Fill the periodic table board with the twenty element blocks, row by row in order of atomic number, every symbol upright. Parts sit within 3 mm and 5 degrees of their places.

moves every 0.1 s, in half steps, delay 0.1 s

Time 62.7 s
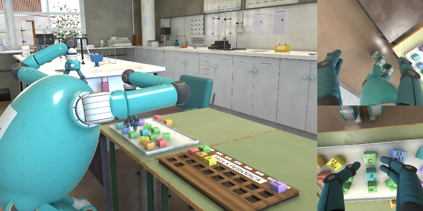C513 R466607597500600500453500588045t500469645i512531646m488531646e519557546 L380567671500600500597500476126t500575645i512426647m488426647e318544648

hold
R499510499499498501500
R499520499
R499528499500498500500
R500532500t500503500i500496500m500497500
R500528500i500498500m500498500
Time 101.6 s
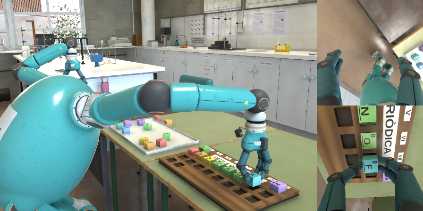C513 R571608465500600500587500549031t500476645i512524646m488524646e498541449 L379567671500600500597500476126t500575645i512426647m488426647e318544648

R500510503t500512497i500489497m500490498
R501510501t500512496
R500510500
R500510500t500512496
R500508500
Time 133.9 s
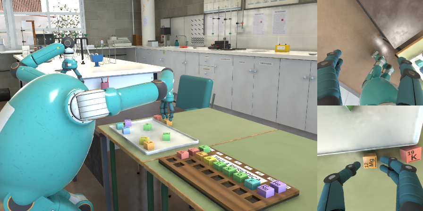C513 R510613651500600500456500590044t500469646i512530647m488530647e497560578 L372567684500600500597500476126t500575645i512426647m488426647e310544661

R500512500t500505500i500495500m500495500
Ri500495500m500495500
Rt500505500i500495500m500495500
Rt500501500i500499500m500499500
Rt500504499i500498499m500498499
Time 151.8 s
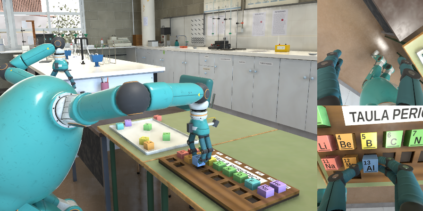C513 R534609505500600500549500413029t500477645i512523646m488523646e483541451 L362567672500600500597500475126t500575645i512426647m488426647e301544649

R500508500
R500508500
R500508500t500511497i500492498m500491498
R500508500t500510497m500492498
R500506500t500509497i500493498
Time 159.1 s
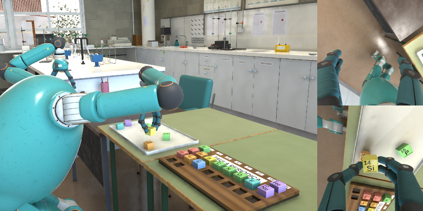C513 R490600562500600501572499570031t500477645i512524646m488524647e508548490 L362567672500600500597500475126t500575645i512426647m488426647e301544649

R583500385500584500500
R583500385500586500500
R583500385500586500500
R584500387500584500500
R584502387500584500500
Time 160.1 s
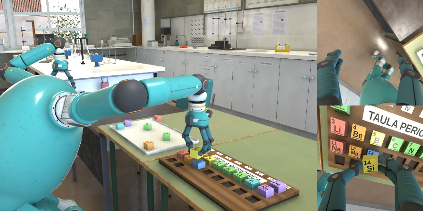C513 R534602502500600500570500428031t500477645i512524646m488524647e481540449 L362567672500600500597500476126t500575645i512426647m488426647e301544649

R526524467499528499500
R512518484499512499500
R504512496
hold
hold
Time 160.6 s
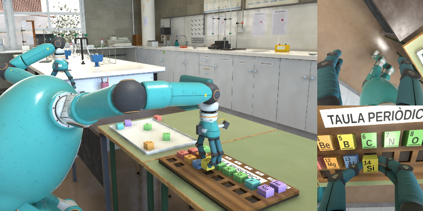C513 R541608493500600500549500413031t500477645i512524646m488524647e481540449 L362567672500600500597500475126t500575645i512426647m488426647e301544649

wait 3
R500500500
hold
hold
R500502500499502499500t500507498i500494498m500493498
R499506501494502497500t500512496i500490497m500490497
R500508503t500513496i500489497m500489497
R500508503
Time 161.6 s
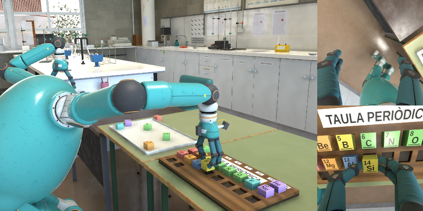C513 R540608493501600498549498413030t500477645i512524646m488523646e481540449 L362567672500600500597500475126t500575645i512426647m488426647e301544649

R500510500i500490498
R500510500
R500508500
R500508500
R500508500t500511497i500492498m500492498
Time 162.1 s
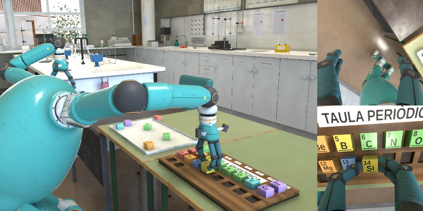C513 R541611493501600498549497413029t500477645i512523646m488523646e481540449 L362567672500600500597500475126t500575645i512426647m488426647e301544649

R500508500t500509497i500493498m500493498
R499506501t500508498i500494499m500494499
Rt500507498i500495499m500495499
R500502500
Rt500506499i500495499m500495499
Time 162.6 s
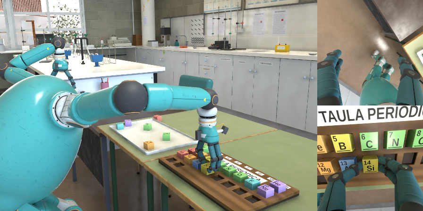C513 R540612493501600498549497413030t500477645i512524647m488524647e481541450 L362567672500600500597500475126t500575645i512426647m488426647e301544649

R500500500t500505499i500496499
Rt500502499i500498499m500498499
Rt500500499i500499500m500499500
R500500500t500499500i500501500m500501500
Rt500497500i500503500m500503500
hold
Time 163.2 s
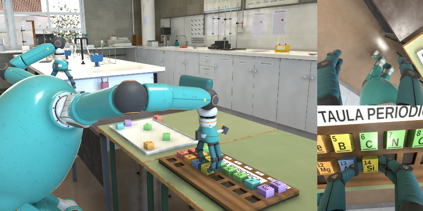C513 R540612493501600498549497413032t500476645i512525647m488525647e481541450 L362567672500600500597500475126t500575645i512426647m488426647e301544649

hold
Rt500497500
Rm500499500
Rt500496501m500499500
R500500500
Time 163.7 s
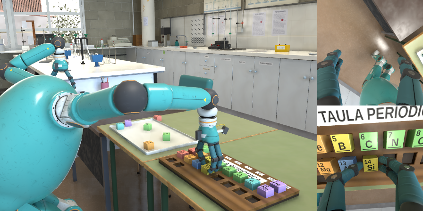C513 R541612493501600498549497413035t500475645i512527647m488527647e481541450 L362567672500600500597500475126t500575645i512426647m488426647e301544649

R500496500t500496501
R500490500t500496501
R499480501
R499470501t500499500
R496466510499492499500t500496500i500503500m500504500
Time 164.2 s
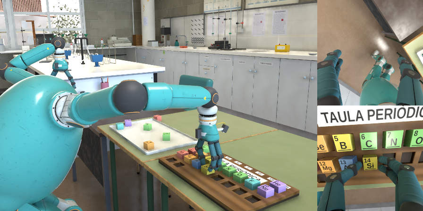C513 R540610493501600498549498413038t500472646i512527647m488526647e481540449 L362567672500600500597500475126t500575645i512426647m488426647e301544649

R491466524499482499500t500497500
R484470548499464501500
R474480573499442501500
R465490594497424500500
R458496610497414500500
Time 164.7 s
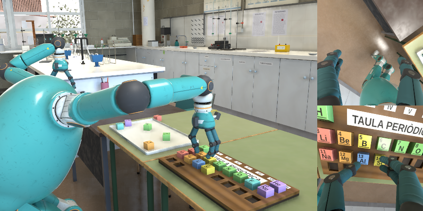C513 R537602503502600497570497429044t500469646i512530647m488530647e484541451 L362567672500600500597500476126t500575645i512426647m488426647e301544649

R457498620499410501500
R457500622499408501500e558526564
R457500622499408501500
R455500621499410501500
R455502621500410503500
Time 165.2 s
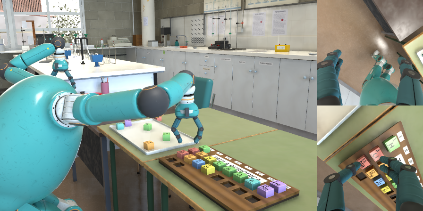C513 R526601535503600498600497505044t500469646i512530647m488530647e498548466 L362567672500600500597500475126t500575645i512426647m488426647e301544649

R455502621500408503500
R457504622499408501500e539522607
R457510622499410501500e530522615
R458514615500412503500e519520610
R462518602500416503500
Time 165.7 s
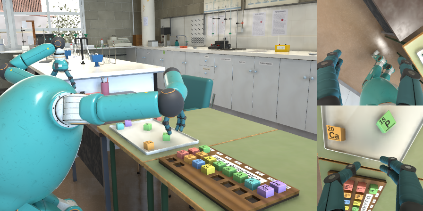C513 R514603568502600499562499579044t500469646i512530647m488530647e510555495 L362567672500600500597500475126t500575645i512426647m488426647e301544649

R470516583501430501500
R478516557500448500500
R488508536500470500500
R493504516500486500500
R499502504
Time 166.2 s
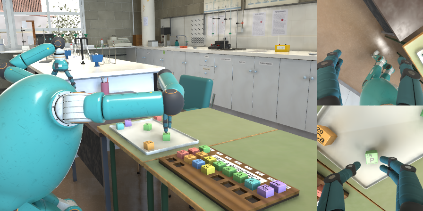C513 R506607588500600500510500600044t500469646i512530647m488530647e511559514 L362568672500600500597500475126t500575645i512426647m488426647e300543649

hold
hold
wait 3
R500510500
R499520501
R499530501
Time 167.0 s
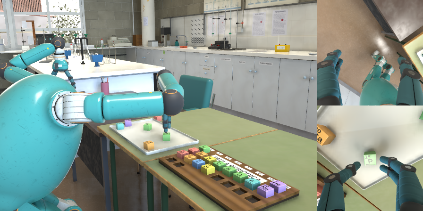C513 R506608588500600500508500600044t500469646i512530647m488530647e511560515 L362567672500600500597500475126t500575645i512426647m488426647e300543649

R501532501t500503500i500497500m500497500
R500528500t500504499i500497499m500497499
R500520500t500503500i500496500m500497500
R500510500t500505500i500495500m500495500
hold
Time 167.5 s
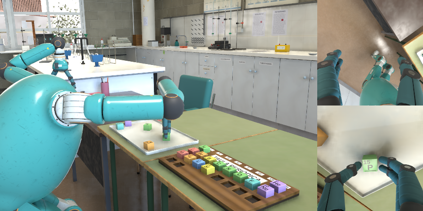C513 R506615589500600500508500600039t500472645i512528646m488528646e511563515 L362567672500600500597500475126t500575645i512426647m488426647e300543649

Rt500505500i500495500m500495500
Rt500501500i500499500m500499500
Rt500504499i500497499m500497499
hold
Rt500505499i500496499m500496499
hold
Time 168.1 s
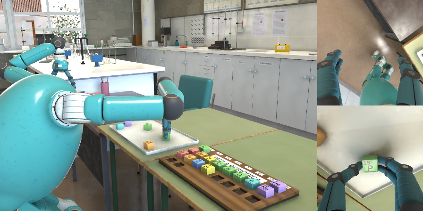C513 R506615588500600500508500600031t500476646i512524646m488524646e511564515 L362567672500600500597500475126t500575645i512426647m488426647e300543649

R500498500
R500496500
R500488500
R500482500
R500474500
R500466500
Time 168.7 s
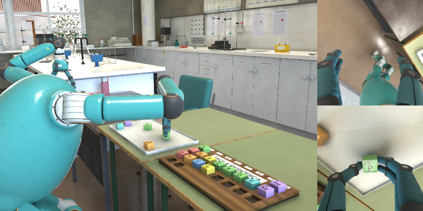C513 R506612588500600500508500600031t500476646i512523647m488524646e511563515 L362567672500600500597500475126t500575645i512426647m488426647e300543649

R501460499
R501460493500502500500
R508462477501514501500
R516468457501528501500
R528480427500548500500e500482428
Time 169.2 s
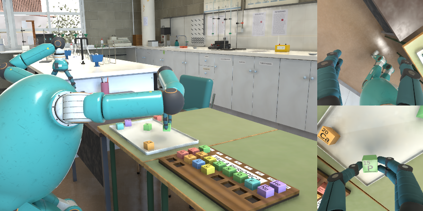C513 R507602585500600501515499599031t500476646i512523647m488524646e511558513 L362568672500600500597500475126t500575645i512426647m488426647e300543649

R537490405499568501500e494478405
R543496386499580501500
R547498376500584500500
R550504370500586500500
R552498372501588501500
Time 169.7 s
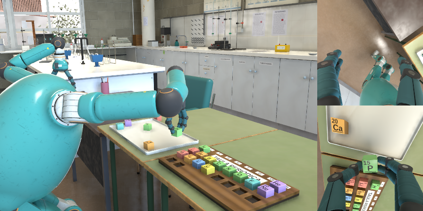C513 R518600557500600500574500568031t500476646i512523647m488524646e508553487 L362568672500600500597500475126t500575645i512426647m488426647e300543649

R549500372501588501500
R549500372500586500500
R550500370499586501500
R550500370499586501500
R550502370500586500500
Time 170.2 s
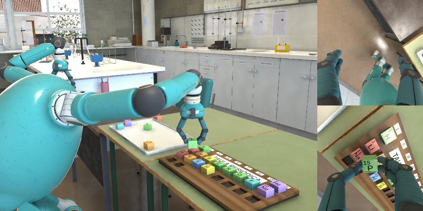C513 R532600521499600500600501492031t500476646i512523647m488524646e493546460 L362567672500600500597500475126t500575645i512426647m488426647e300543649

R549504372500586500500
R547512379500586500500
R543520389500580500500
R535524412499566499500
R526526436499550499500
